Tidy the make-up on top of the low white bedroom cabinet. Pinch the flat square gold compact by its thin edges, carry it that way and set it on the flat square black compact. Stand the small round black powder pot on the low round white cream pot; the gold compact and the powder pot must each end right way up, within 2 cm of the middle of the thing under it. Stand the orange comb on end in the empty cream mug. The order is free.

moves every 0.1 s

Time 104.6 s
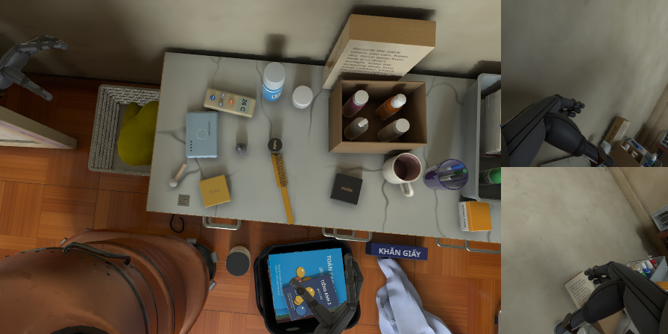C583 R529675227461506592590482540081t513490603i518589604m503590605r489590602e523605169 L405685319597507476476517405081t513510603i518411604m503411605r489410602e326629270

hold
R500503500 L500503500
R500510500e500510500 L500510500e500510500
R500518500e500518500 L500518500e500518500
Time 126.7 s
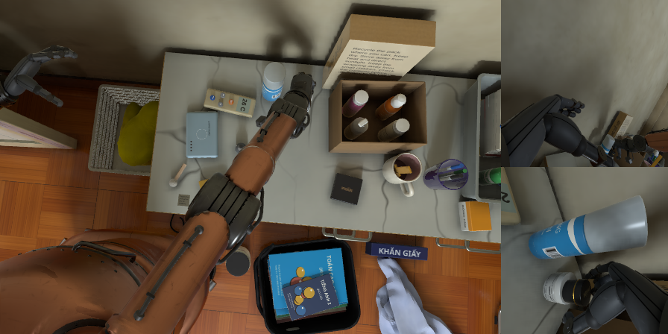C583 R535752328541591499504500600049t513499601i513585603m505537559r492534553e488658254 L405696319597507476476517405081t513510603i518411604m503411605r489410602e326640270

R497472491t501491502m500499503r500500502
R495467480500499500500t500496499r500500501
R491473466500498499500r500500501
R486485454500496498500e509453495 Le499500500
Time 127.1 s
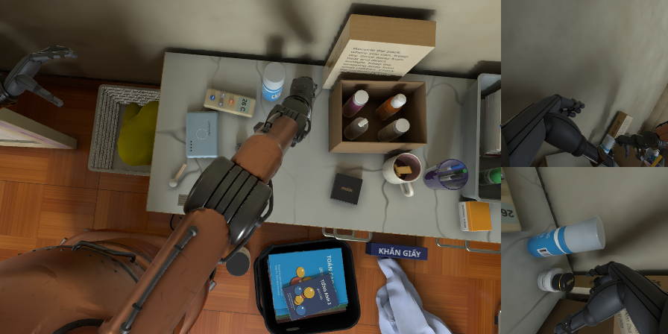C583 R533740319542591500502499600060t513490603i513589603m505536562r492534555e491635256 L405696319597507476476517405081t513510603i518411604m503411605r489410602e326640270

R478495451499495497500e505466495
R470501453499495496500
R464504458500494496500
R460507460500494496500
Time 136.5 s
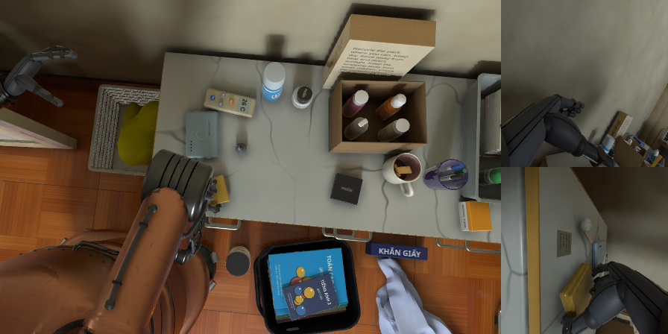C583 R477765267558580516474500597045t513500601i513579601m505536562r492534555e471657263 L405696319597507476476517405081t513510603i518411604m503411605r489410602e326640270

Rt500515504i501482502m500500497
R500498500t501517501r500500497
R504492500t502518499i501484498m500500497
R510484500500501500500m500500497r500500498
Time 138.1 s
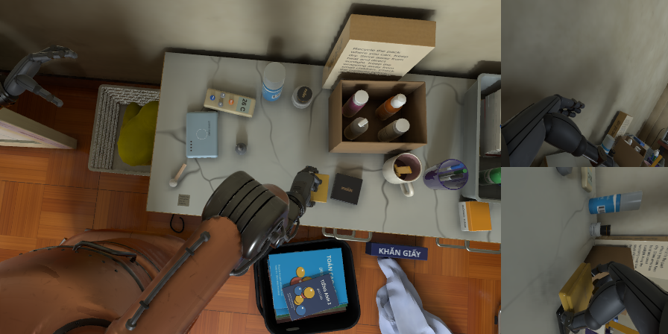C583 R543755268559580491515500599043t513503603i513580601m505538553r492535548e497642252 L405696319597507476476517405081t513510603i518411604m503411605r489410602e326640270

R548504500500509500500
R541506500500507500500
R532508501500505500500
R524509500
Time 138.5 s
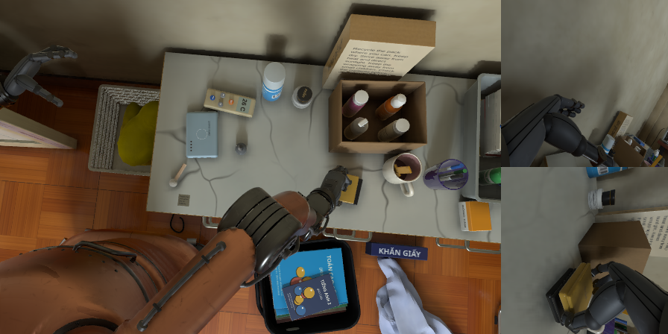C583 R559758268558580485525501597043t513503603i513580601m505538553r492536547e502647246 L405696319597507476476517405081t513510603i518411604m503411605r489410602e326640270

R514509500
R506507500
R502504500
R501502500
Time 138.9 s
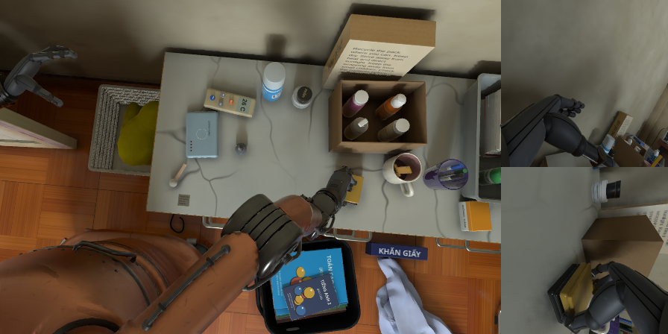C583 R562760268558580485524500597043t512503603i513580601m505538553r492536547e503651244 L405696319597507476476517405081t513510603i518411604m503411605r489410602e326640270

hold
hold
Rt499511499
R500500499t500505500i501491501
R500499499t500500501i500500501
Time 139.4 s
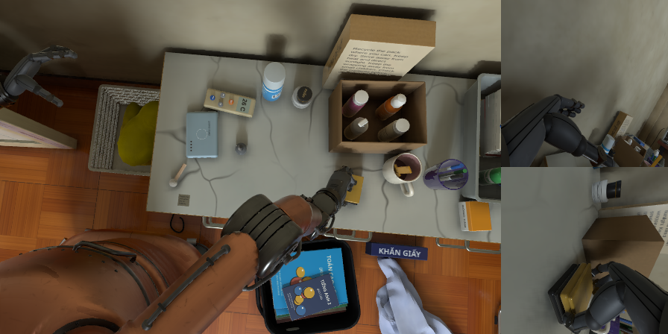C583 R562761268558580485524501597044t511503603i513580601m505538553r492536547e503652244 L405696319597507476476517405081t513510603i518411604m503411605r489410602e326640270

Rt501498502i500503503
R500499500t501497502i500504503
Rt501492501i500507502m500499503r500499502
R500497501t501491499i500506500m500499506r500499504
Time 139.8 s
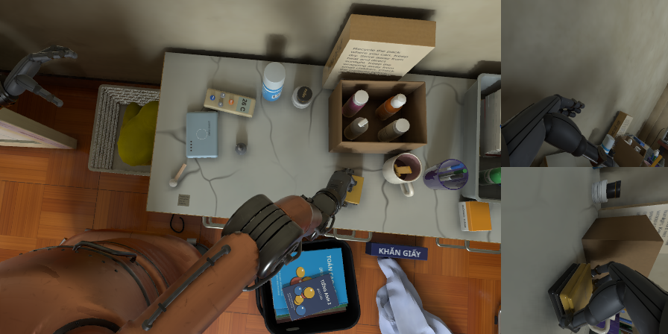C583 R562761268558580485524500597051t512498605i513586604m505538553r492536547e503651244 L405696319597507476476517405081t513510603i518411604m503411605r489410602e326640270

R499492500t501492499m500498506r500499504
R498486498m500499506r500499505
R492478494t500497499m500500504r500499505
R486472491i500499500e501465504
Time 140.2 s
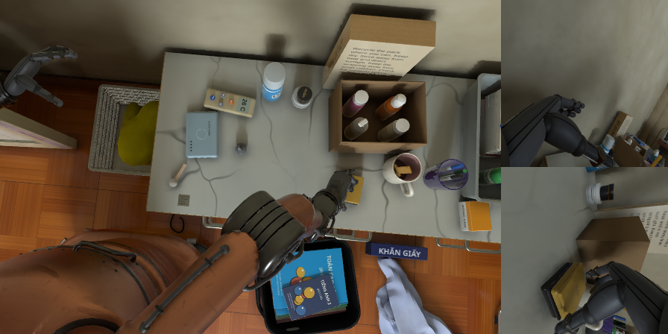C583 R562756267558580485525500597060t513491604i513590604m505536560r492534552e504645245 L405696319597507476476517405081t513510603i518411604m503411605r489410602e326640270

R479468487
R475468483m500500501
R473473483
R476478484
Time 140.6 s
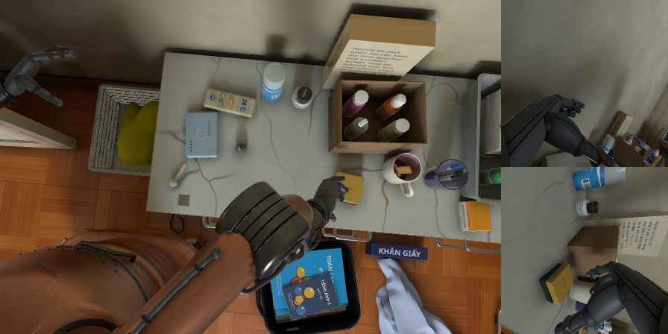C583 R551741260558580485524500597060t513490603i513589604m505537562r492534555e503629247 L405696319597507476476517405081t513510603i518411604m503411605r489410602e326640270

R480483486
R484487489
R491493494
hold
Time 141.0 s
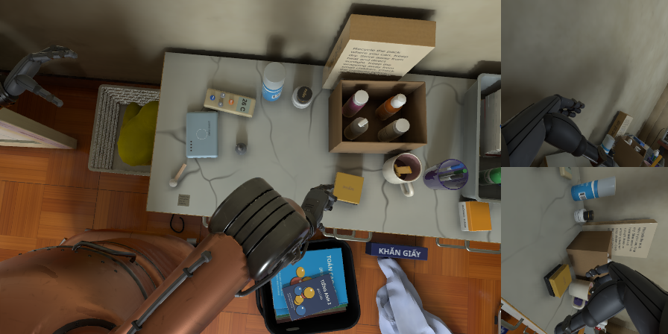C583 R544736256558580485525500597061t513490603i513589604m505536562r492534555e501623248 L405696319597507476476517405081t513510603i518411604m503411605r489410602e326640270

hold
hold
hold
hold
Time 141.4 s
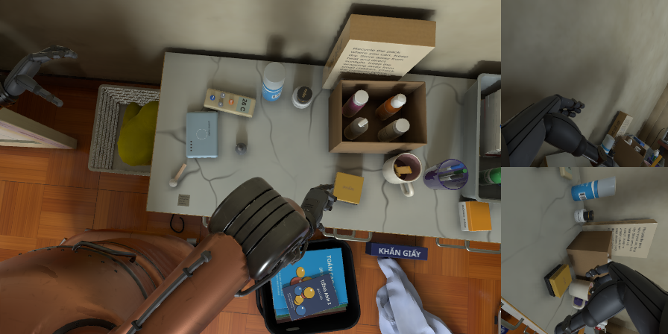C583 R544736256558580485525500597060t513490603i513589604m505536562r492534555e501623248 L405696319597507476476517405081t513510603i518411604m503411605r489410602e326640270

hold
hold
hold
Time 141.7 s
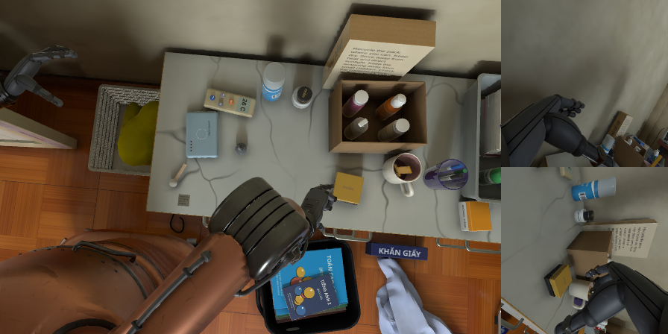C583 R544736256558580485525500597060t513490603i513589604m505536562r492534555e501623248 L405696319597507476476517405081t513510603i518411604m503411605r489410602e326640270

hold
hold
hold
hold
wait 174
done
